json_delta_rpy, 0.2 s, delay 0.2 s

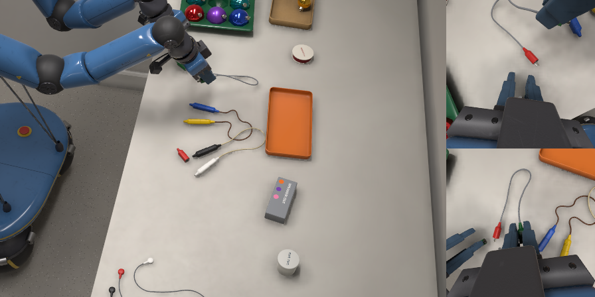R 727 23 69, 39 32 -86, 64 -77 0, 12. L 654 107 36, 58 -13 -80, -52 -82 -25, 22. Camera 949 -1210 1398, -8 60 -79, 97 22 7

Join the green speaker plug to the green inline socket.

{"right": {"grip": 0.00}, "left": {"position": {"x": -3.0, "y": -4.7, "z": -1.9}, "rotation": {"roll": -3.7, "pitch": 2.0, "yaw": 0.0}}}
